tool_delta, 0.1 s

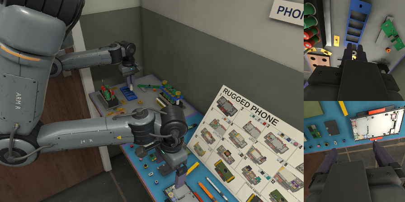R 46 571 389, 0 100 0, 51 0 -86, 94. L -128 615 970, 0 100 0, 86 0 51, 15. Base. Camera 1497, -1 60 80, 100 2 0

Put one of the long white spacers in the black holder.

R500500500 L514456476500500500497 B500500500
